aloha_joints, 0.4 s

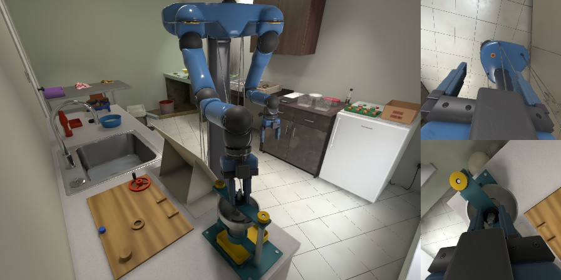R joints 2 52 51 -2 -88 6, 761 -250 224, 25 -4 -97, -15 -99 0, 32. L joints -4 -38 136 0 -92 4, 226 205 77, 10 0 -99, 0 -100 0, 94. Torso joints 845. Base. Camera 1146 -450 634, -85 26 -46, 30 95 -2
[-0.075, -0.668, 2.380, -0.004, -1.611, 0.075, 1.00, 0.040, 0.905, 0.893, -0.031, -1.540, 0.111, 0.34, 0.845, 0.000, 0.000, 0.000]

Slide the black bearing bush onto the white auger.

[-0.076, -0.666, 2.378, -0.004, -1.612, 0.075, 1.00, 0.042, 0.912, 0.877, -0.025, -1.538, 0.110, 0.50, 0.845, 0.000, 0.000, 0.000]
